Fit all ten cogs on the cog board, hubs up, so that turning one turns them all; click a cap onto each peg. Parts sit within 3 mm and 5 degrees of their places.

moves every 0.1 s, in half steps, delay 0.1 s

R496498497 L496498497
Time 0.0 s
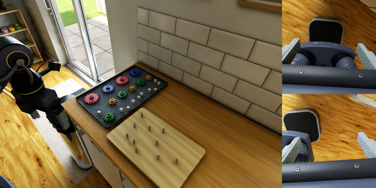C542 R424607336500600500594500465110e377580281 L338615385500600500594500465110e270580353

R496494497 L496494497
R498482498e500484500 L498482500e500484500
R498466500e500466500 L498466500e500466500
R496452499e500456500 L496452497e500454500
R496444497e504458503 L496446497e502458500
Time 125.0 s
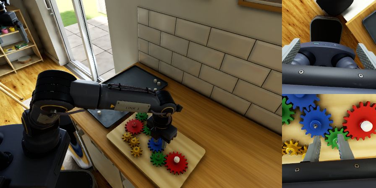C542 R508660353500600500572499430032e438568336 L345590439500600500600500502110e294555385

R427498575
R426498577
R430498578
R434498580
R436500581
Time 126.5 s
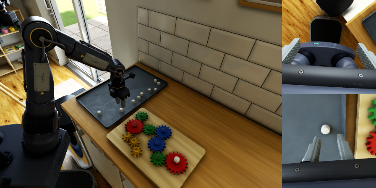C542 R465668412500600499572499430032e414557384 L345590440500600500600500502110e294555385

R498508500
hold
hold
hold
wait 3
R496514497
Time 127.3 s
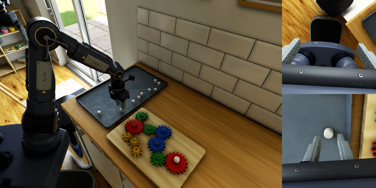C542 R465672413500600500572500430032e415558387 L345590439500600500600500502110e294555385

R496530497
R496534497
R498528498
R498518498
hold
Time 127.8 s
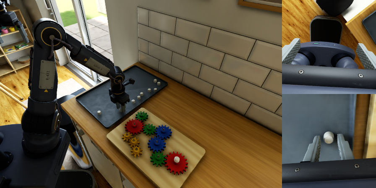C542 R464678413500600500572500430032e417561392 L345590439500600500600500502110e294555385

hold
R498498500
R498498500500500500468
hold
R498498498
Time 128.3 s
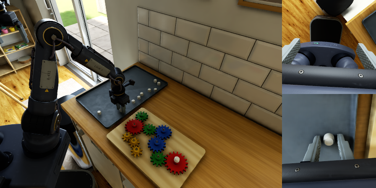C542 R464679413500600500572500430032e417561393 L345590439500600500600500502110e294555385

hold
hold
hold
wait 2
R498490498
R498478498
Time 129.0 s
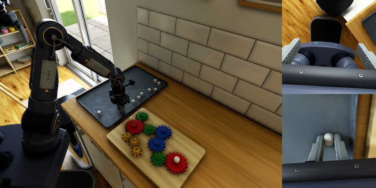C542 R464679413500600500572500430020e417561393 L345590439500600500600500502110e294555385

R501462496
R505448493
R508446491
R512456488
R510474489
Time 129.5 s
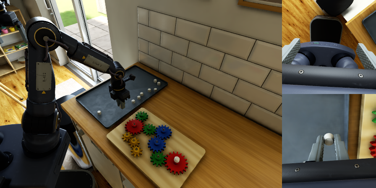C542 R466670412500600500572500430020e415557384 L345590439500600500600500502110e294555385

R505490493
hold
R498498498
hold
R501488496
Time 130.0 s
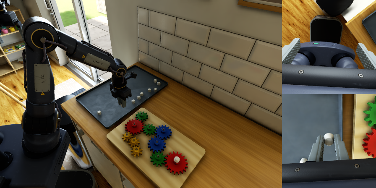C542 R467666411500600500572500430020e415557382 L345590440500600500600500502110e294555385

R505470493e495494479
R519456481e501492468
R542454466e510496467
R563462452e519502483
R577472440e523510510
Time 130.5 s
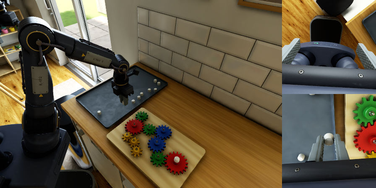C542 R474658406500600500572500430020e417556375 L345590439500600500600500502110e294555385

R582482435e527516535
R584492433
R583498437
R584498435
R586498431
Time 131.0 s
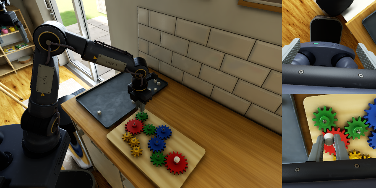C542 R494655391499600500572500430020e425561384 L345590439500600500600500502110e294555385

R586498431
R577502438
R568508444
R545516461
R522522479
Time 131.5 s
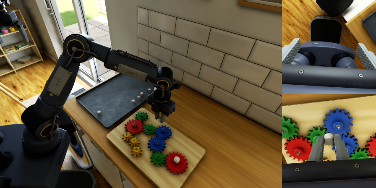C542 R517657374499600500572500430020e445575389 L345590439500600500600500502110e294555385

R503520494
hold
hold
hold
hold
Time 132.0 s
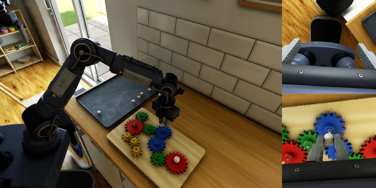C542 R519660373500600500572500430020e446576389 L345590439500600500600500502110e294555385

R501512496
R501528496
R501532496
R498524498e508514512
R498516498
R498516500
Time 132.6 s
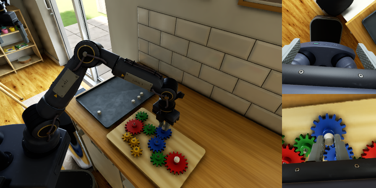C542 R519666373500600500572500430020e448579391 L345590439500600500600500501110e294555385

R498516498
R498516498
R498510498
hold
hold
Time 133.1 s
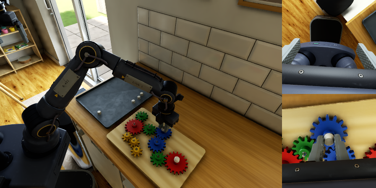C542 R519669373500600500572500430020e449580391 L345590439500600500600500502110e294555385

R498502498
R498496498
R498494498
hold
hold
R498494498500500500514
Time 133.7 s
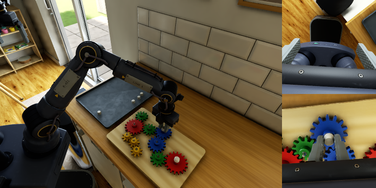C542 R519669373500600500572500430020e449580391 L345590439500600500600500501110e294555385

R498494498500500500512
hold
hold
R498498498
hold
R498492500
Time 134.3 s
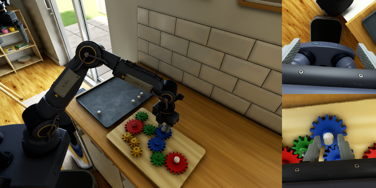C542 R519668373500600500572500430032e449580391 L345590439500600500600500502110e294555385

R496478499
R488466512
R474462532
R461468554
R448480570
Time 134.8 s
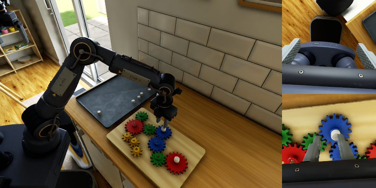C542 R516662378500600500572500430032e445576391 L345590439500600500600500502110e294555385

R442492580
R442496584e450476518
R439498585e452480520
R439498585
R442498584
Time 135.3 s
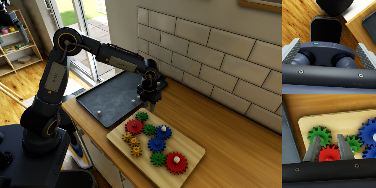C542 R501660400500600500572500430032e431568394 L345590439500600500600500502110e294555385

R439500585
R439506585
R442512582
R448524570e474508536
R458538558e481516539
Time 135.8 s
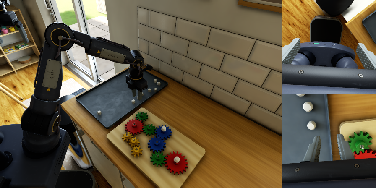C542 R486662422500600500572500430032e421566399 L345590439500600500600500502110e294555385

R471544538e492518533
R485538518e502516523
R493524503e504510513
hold
hold
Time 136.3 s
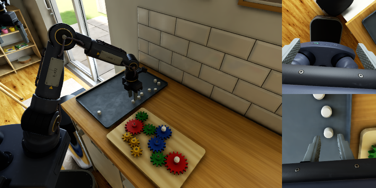C542 R481672429500600500572500430032e420569407 L345590439500600500600500501110e294555385

hold
R498514500
R498530500
R496534497
R496528497
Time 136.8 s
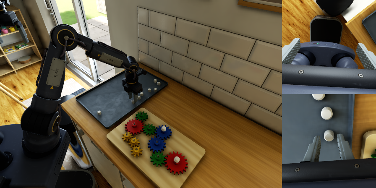C542 R481677429500600500572500430032e421572409 L345590439500600500600500502110e294555385

R498516498
R498506498
hold
hold
R498498500500500500468
hold
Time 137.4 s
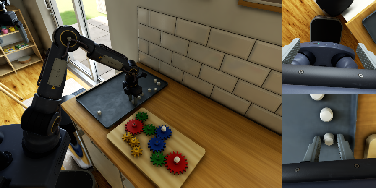C542 R480679429500600500572500430032e422573409 L345590439500600500600500502110e294555385

hold
hold
hold
hold
R498494498
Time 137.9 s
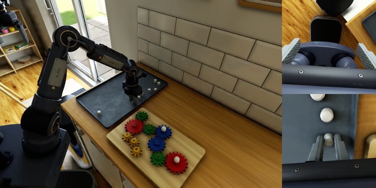C542 R480679429500600500572500430020e422573410 L345590439500600500600500502110e294555385

R498484498
R498470498
R499454494
R502444488
R503452482
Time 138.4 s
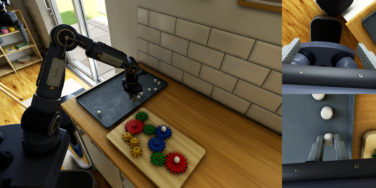C542 R481674429500600500572500430020e420570407 L345590439500600500600500502110e294555385

R503464480
R502480486
hold
hold
hold
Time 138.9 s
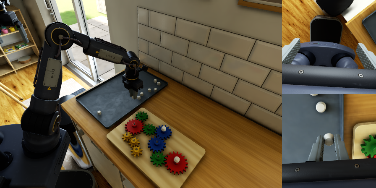C542 R482666426500600500572500430020e419567402 L345590439500600500600500502110e294555385

R499478492e493494495
R503460480e491486480
R511452455e498478463
R522456429e506478452
R527468409e513480447
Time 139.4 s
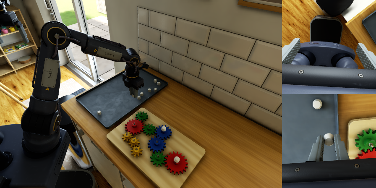C542 R483660422500600500572500430020e418564398 L345590439500600500600500502110e294555385

R532480396e516486450
R532490392e519492457
R532496392e522496465
R534498390e525500474
R535498388e527506482
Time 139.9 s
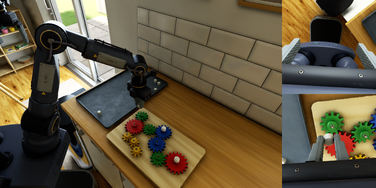C542 R493655393499600500572501430020e425560384 L345590439500600500600500502110e294555385

R534498390500500498500e528510488
R534498392
R534498392
R534498394
R532498390
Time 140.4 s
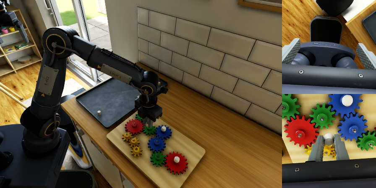C542 R502655364500600500572500430020e435565382 L345590439500600500600500502110e294555385

R532500394
R528506405
R523512421
R514520452
R503524480
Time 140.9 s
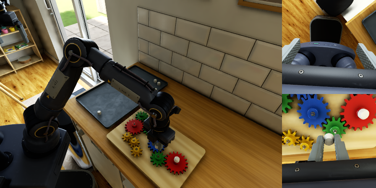C542 R510657340500600500572500430020e448573378 L345590439500600500600500502110e294555385

R499516496e511512508
hold
hold
hold
R496512499
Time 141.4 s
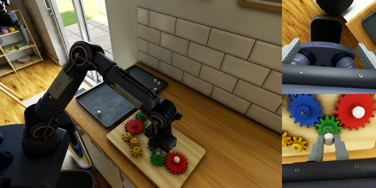C542 R511660339500600500572500430020e449575379 L345590439500600500600500502110e294555385

R496526501500500502500
R498528500
R498522498
R496518497
R496516499
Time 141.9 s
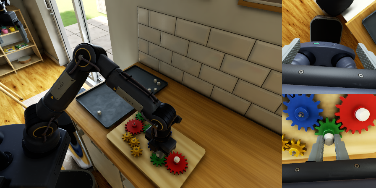C542 R511666340499600500572501430020e451577380 L345590439500600500600500501110e294555385

R498516500
R498516498
R498510498
hold
hold
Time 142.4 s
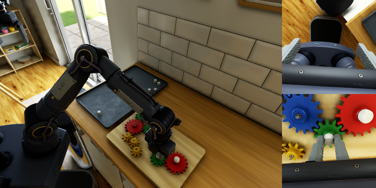C542 R511669340500600500572500430020e452578380 L345590439500600500600500502110e294555385

R498502500
R498496500
hold
hold
R498494498
hold
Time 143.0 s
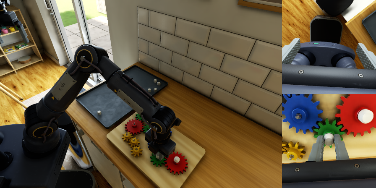C542 R511669340499600500572500430020e452578380 L345590439500600500600500502110e294555385

R498494498500500500515
R498494498500500498512
hold
R498494500500500500500
hold
R496500499
R496498497
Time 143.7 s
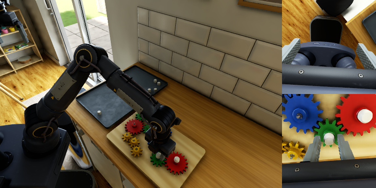C542 R511668340500600500572500430032e451578380 L345590439500600500600500502110e294555385

R498484500
R497470506
R491464531
R484464558
R478476585e453470525
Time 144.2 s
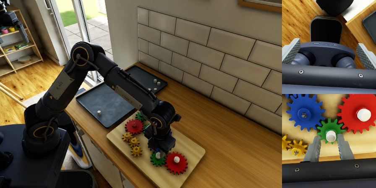C542 R510663343500600500572500430032e448575380 L345590439500600500600500502110e294555385

R475488603e451472528
R473496611e453476527
R473498613e458478523
R473498611e462484522
R474498609e465490525
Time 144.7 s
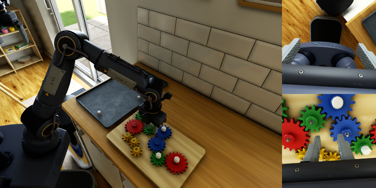C542 R503660372500600500572500430032e434566388 L345590439500600500600500501110e294555385

R474498609e469496527
R471498613e472498534
R471498611e474502536
R473498611e477508541
R473500611e479512543
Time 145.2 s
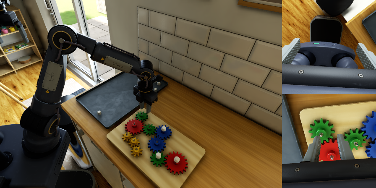C542 R497660399500600499572500430032e427566394 L345590439500600500600500501110e294555385

R474500609e480516545
R474506607e482522548
R474516605e486528550
R477532587e492530547
R483544566502498498500e497532542
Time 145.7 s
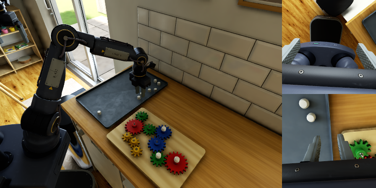C542 R490663431500600499572500430032e422573409 L345590439500600500600500502110e294555385

R490542537
R495534515
R498518502
hold
hold
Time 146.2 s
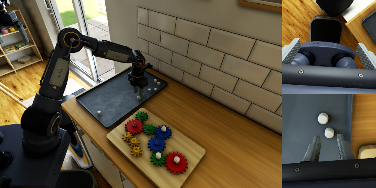C542 R488672438500600500572500431032e423577414 L345590439500600500600500501110e294555385

hold
R499514496
R499530496
R499534496
R498528498
